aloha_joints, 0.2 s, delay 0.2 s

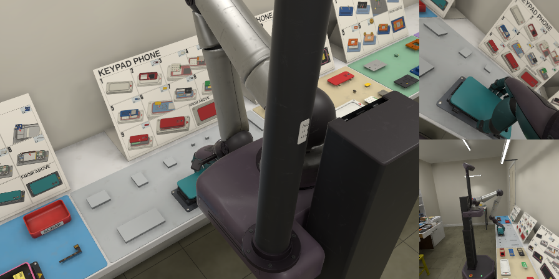R joints 6 72 -1 128 -7 -57 -3, 383 -4 41, 0 0 -100, 100 5 0, 71, tips 15 5 124, 20 91 126, 4 91 125, -12 91 122, -28 88 109. Torso joints 877. Base. Camera -321 424 904, 64 -40 -66, -55 -84 -2
[0.098, 1.262, -0.016, 2.239, -0.121, -1.002, -0.047, 0.74, 0.015, 0.005, 0.124, 0.020, 0.091, 0.126, 0.004, 0.091, 0.125, -0.012, 0.091, 0.122, -0.028, 0.088, 0.109, 0.877, 0.000, 0.000, 0.000]

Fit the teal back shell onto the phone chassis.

[0.100, 1.295, -0.018, 2.218, -0.127, -1.013, -0.049, 0.58, 0.016, 0.046, 0.117, 0.020, 0.069, 0.125, 0.004, 0.076, 0.124, -0.012, 0.085, 0.122, -0.028, 0.087, 0.109, 0.877, 0.000, 0.000, 0.000]
